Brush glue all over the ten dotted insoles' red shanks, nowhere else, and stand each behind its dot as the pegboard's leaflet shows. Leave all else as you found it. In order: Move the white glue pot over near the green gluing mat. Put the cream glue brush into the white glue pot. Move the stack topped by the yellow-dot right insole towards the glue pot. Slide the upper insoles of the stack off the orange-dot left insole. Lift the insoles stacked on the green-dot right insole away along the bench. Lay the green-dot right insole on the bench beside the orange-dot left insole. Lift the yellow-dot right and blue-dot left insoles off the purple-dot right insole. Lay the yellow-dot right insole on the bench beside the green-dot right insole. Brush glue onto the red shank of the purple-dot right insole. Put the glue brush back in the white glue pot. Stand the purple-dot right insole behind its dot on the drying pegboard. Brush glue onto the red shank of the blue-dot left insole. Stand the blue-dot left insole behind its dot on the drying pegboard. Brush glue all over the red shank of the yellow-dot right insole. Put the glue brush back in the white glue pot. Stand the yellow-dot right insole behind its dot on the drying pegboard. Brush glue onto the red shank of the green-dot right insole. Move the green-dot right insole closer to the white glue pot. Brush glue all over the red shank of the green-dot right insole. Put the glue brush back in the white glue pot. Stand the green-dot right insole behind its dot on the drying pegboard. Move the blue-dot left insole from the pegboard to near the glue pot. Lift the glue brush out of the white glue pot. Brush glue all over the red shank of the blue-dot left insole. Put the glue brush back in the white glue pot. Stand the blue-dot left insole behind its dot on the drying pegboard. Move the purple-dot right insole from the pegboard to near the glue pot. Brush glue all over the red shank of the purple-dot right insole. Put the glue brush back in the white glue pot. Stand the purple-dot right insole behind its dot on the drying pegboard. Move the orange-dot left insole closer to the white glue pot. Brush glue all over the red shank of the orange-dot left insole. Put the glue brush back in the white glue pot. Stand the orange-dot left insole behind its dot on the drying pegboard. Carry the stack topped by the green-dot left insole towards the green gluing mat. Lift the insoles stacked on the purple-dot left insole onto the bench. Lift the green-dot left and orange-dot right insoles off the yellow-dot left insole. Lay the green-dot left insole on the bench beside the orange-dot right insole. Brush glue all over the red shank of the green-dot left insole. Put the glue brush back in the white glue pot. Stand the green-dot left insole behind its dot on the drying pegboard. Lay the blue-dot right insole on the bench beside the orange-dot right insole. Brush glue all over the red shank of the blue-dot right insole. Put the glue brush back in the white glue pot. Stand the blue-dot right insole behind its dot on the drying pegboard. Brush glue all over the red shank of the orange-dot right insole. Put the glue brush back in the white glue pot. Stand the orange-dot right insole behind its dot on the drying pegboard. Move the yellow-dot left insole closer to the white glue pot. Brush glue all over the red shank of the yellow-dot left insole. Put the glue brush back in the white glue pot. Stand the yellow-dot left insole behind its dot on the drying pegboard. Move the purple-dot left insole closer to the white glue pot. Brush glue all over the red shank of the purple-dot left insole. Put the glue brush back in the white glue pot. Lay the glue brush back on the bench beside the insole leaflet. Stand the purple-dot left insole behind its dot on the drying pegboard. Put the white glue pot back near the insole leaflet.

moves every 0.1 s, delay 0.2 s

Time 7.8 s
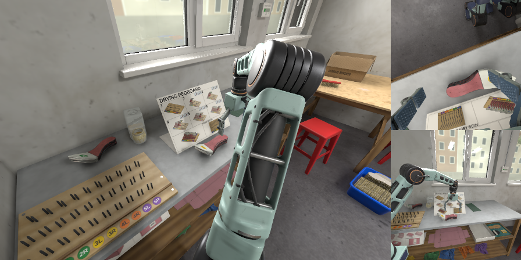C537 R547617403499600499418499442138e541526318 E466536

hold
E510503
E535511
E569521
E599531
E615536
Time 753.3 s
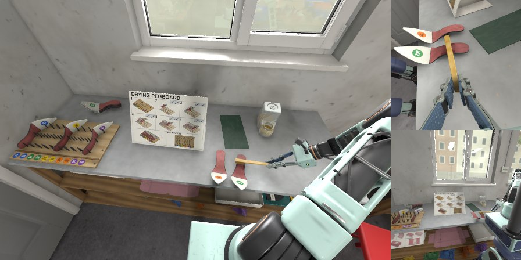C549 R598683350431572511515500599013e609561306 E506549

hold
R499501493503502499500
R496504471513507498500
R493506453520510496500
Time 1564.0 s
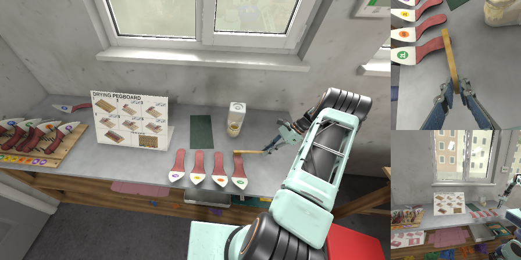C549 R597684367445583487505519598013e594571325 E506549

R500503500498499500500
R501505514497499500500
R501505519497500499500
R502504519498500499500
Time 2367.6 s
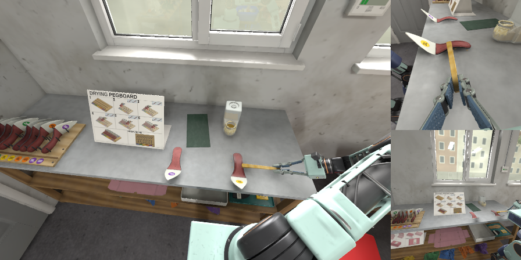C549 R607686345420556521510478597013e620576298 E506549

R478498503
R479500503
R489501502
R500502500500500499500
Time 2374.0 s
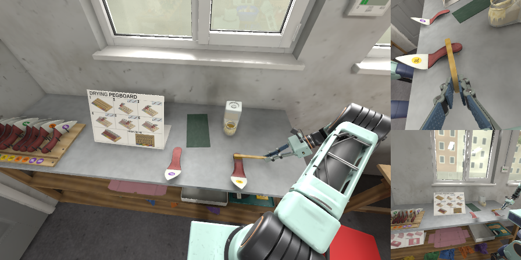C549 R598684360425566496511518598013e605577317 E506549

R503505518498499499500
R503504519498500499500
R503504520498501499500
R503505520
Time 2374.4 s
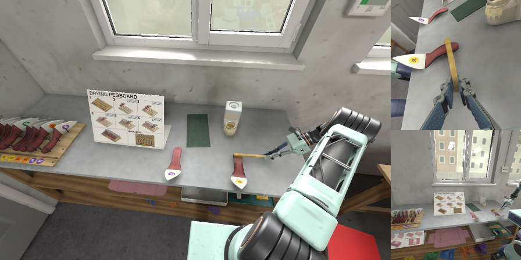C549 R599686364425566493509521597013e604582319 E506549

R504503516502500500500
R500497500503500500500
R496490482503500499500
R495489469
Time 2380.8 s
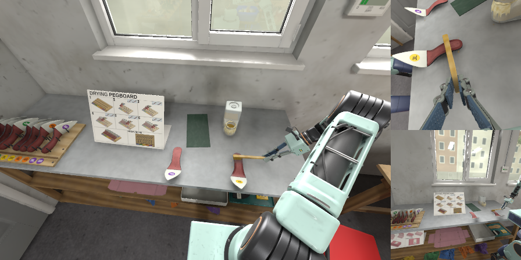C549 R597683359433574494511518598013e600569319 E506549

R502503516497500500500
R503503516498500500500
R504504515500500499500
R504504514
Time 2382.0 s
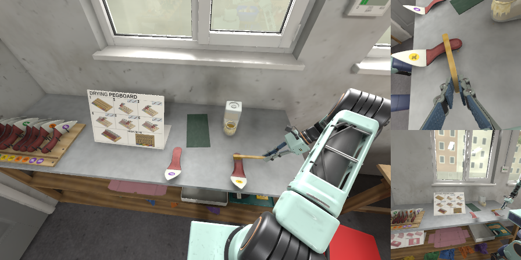C549 R597683360435575493510518598013e600568320 E506549

R503504516498500500500
R503503516498500499500
R504504516
R504504514501500499500
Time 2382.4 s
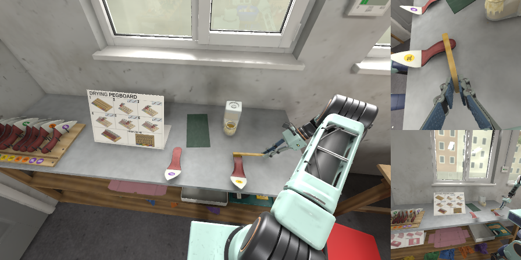C549 R598685366435575489509522597013e598574323 E506549

R503496494503500499500
R502486470504501499500
R502485458513501499500
R501493457523500498500
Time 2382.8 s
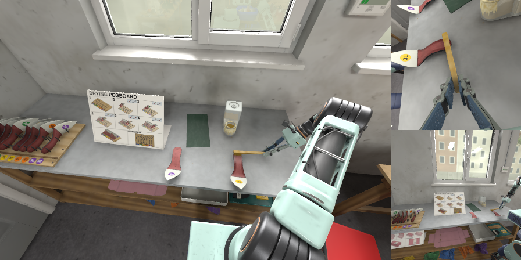C549 R599685366436576490510520597013e598577323 E506549

R499498461525499497500
R499499477515499498500
hold
hold
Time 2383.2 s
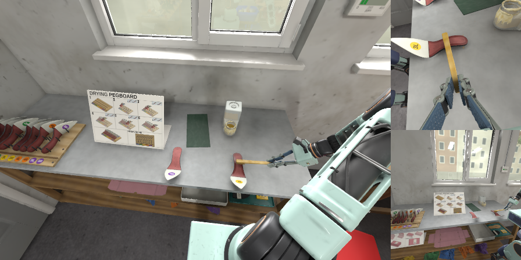C549 R599681349439578515511489599013e605555307 E506549

hold
hold
hold
hold
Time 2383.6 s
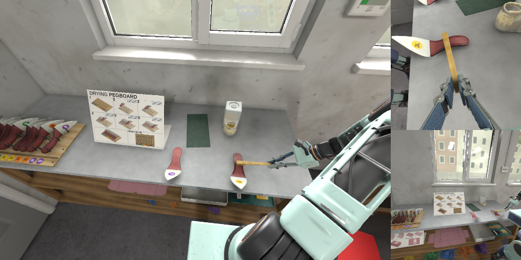C549 R599681349439578515510489599013e606554305 E506549

R501500500
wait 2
R500499500
R500492500
R498483502
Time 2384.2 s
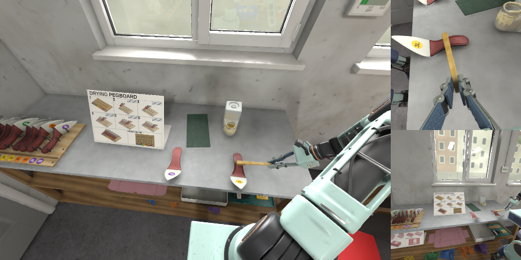C549 R600682349439578515510489599013e606554305 E506549

R493475512500499495500
R487471524499498491500
R483469532498498488500
R482469534498498487500
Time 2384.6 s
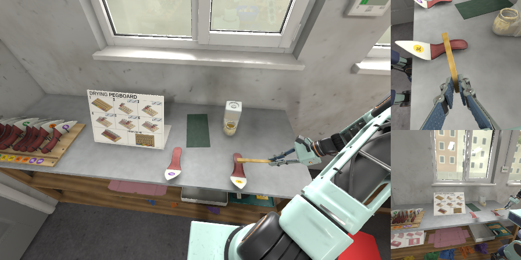C549 R598675351441579515510488599013e602548304 E506549

R483470533498498487500
R483470533498498488500
R482469534498497488500
R482470534498497487500
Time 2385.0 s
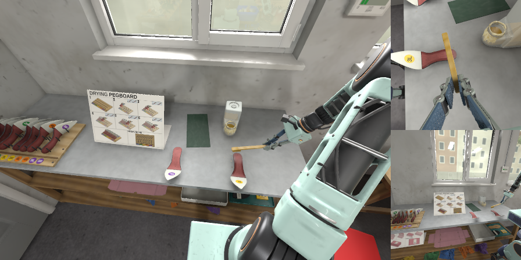C549 R591662365457590511504490599013e584535309 E506549

R483470534498498487500
R483470534498498487500
R482469534498498487500
R482469534498498487500
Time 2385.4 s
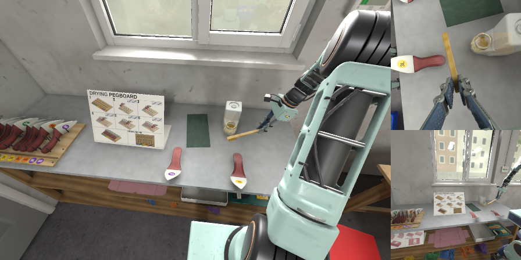C549 R583648380475597507499492600013e567529312 E506549

R483470533497497487500
R484473531497497488500
R488480523498498491500
R492486515499499494500
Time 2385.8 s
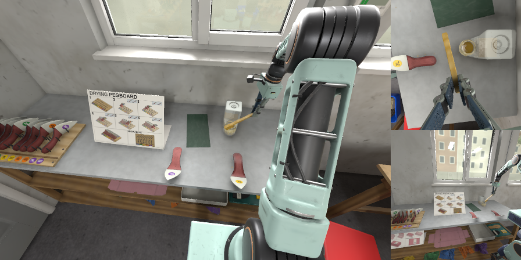C549 R575634395494600503493497600013e553529316 E506549

R496494507
hold
hold
hold
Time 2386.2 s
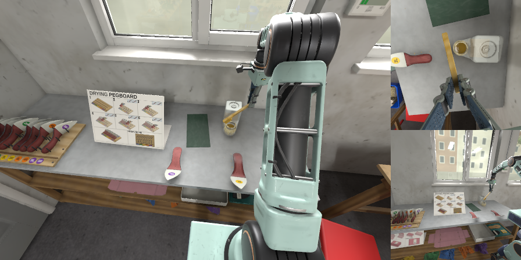C549 R571628402504600500491500600013e547532320 E506549

R499499504500500495500
R498499507501500490500
R496500509501500487500
R496500510501500484500
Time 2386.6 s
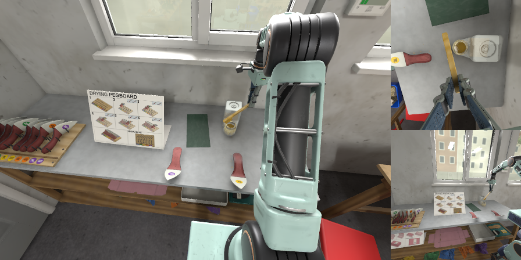C549 R571628403507600501491500600013e546533320 E506549

R495499512501500483500
R495499511501501482500
R495499511502501482500
R495500511502500483500
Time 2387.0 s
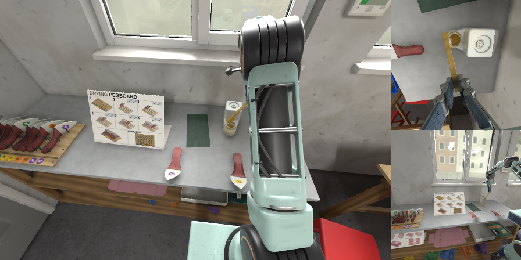C549 R569628407529596503491500600013e536535322 E506549

R495509507501500489500
R496518504500500495500
R498522502
R499523501500499501500
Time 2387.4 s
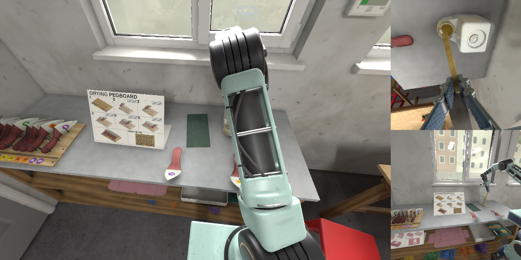C549 R567629411550587504492500600013e524541324 E506549

R500522500500499504500
R502522499500500506500
R503521500500500507500
R504519501500500507500
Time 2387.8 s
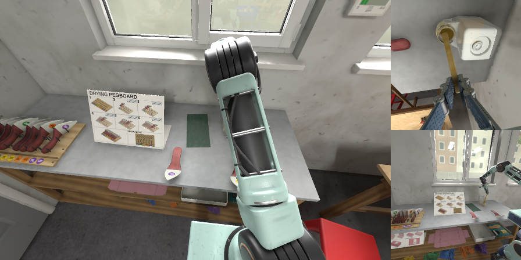C549 R567639411549587504491500600013e524545327 E506549

R505516500500500507500
R506512500500500507500
R508510500499500507500
R509509501499500508500
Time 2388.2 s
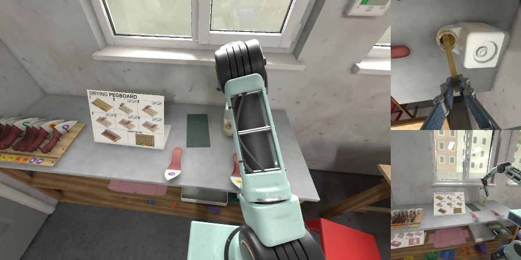C549 R568647411540591504492499600013e529547329 E506549

R509509501500500508500
R508508501500500508500
R507507500500500507500
R506506500500500505500
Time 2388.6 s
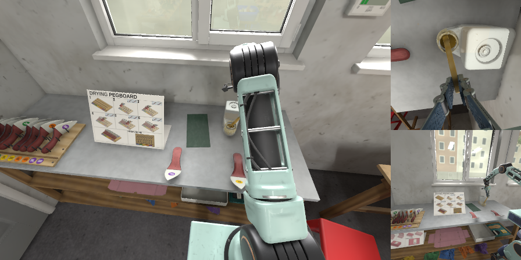C549 R572652412530595503492500600013e537548331 E506549

R503503500
R501500500500500501527
R500500500
hold
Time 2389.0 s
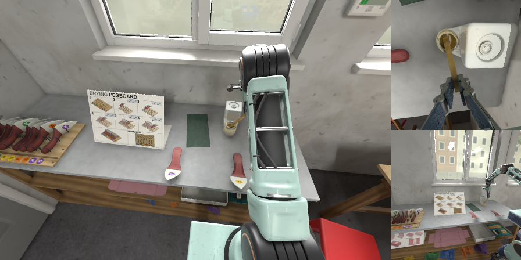C549 R574654412522597502492499600013e542549332 E506549

hold
hold
hold
hold
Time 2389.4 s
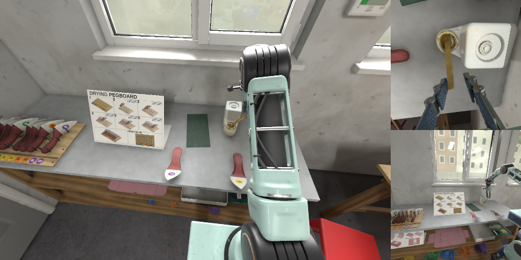C549 R574654412522598502492499600040e542549332 E506549

hold
hold
hold
R500499500
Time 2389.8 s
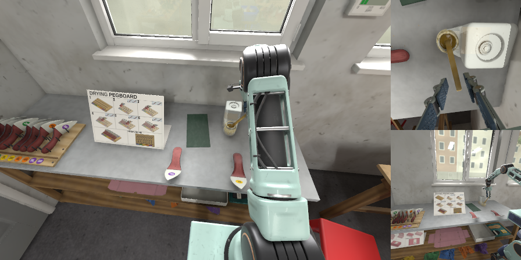C549 R574654412522598502492499600040e542549332 E506549

R498492500
R496483498500499500488
R495477486502498505500
R496477471505496511500
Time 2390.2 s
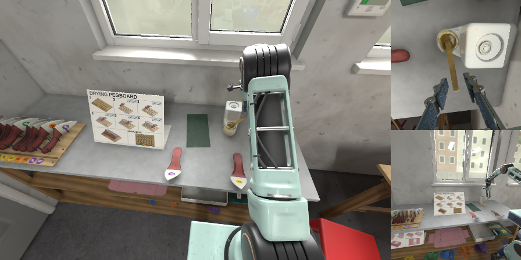C549 R574653412522598502492499600040e542548331 E506549

R499485455508494518500
R500496444509492522500
R500504440510491524500
R499507441511491524500e548478454
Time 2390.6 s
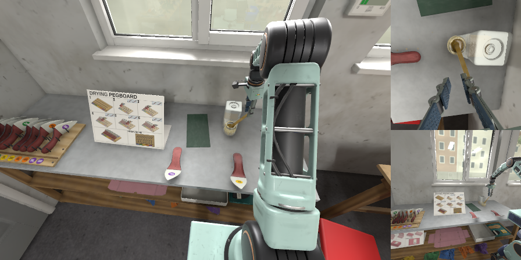C549 R572644404511599508488493599028e549532319 E506549

R500511443511492523500e545489463
R500515444511492523500e549499468
R501519443512492523500
R501522443512493523500
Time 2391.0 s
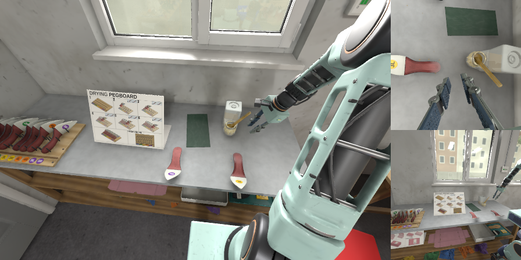C549 R573646378475594523481472594028e569520299 E506549

R501524444513493522500
R500526445513493521500
R501529446513494521500
R501532446513494520500
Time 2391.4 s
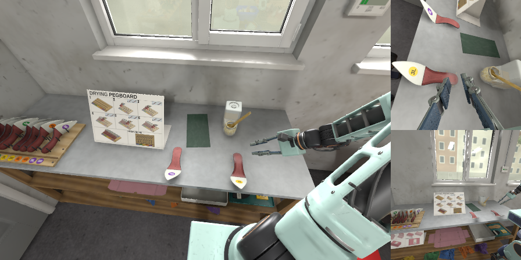C549 R573656350440572535485447584028e595528287 E506549

R501533450512495518500
R500533454511496516500
R500527466508497512500
R500519479504498507500
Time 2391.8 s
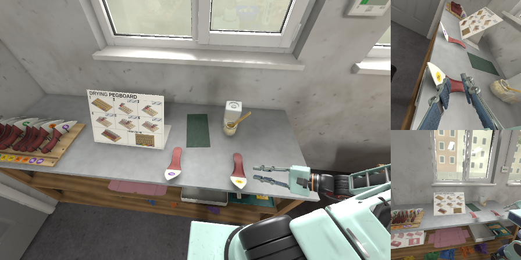C549 R574667329421546541496431572028e621554276 E506549

R499511490501498503500
hold
R500500500
hold
